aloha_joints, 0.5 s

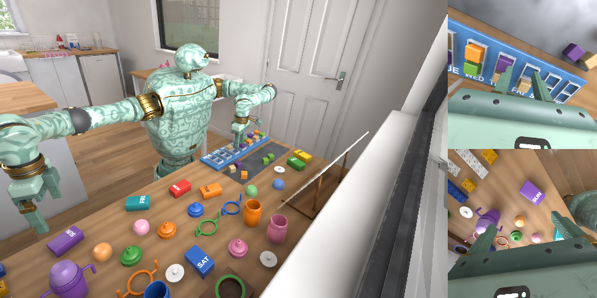R joints 147 78 -113 50 -148 138 -145, 416 -709 983, 1 1 -100, -87 49 0, 110. L joints 109 26 -88 116 130 -111 135, 441 66 871, 0 0 -100, 15 -99 0, 40. Torso joints 179. Base. Camera 991 -730 1411, -54 66 -51, 76 65 4
[1.905, 0.460, -1.544, 2.032, 2.265, -1.942, 2.361, 0.36, 2.564, 1.370, -1.964, 0.864, -2.578, 2.409, -2.526, 1.00, 0.179, 0.000, 0.000, 0.000]

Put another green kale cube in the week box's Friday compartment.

[1.929, 0.513, -1.583, 1.811, 2.261, -1.926, 2.447, 0.36, 2.569, 1.369, -1.966, 0.862, -2.581, 2.412, -2.530, 1.00, 0.178, 0.000, 0.000, 0.000]
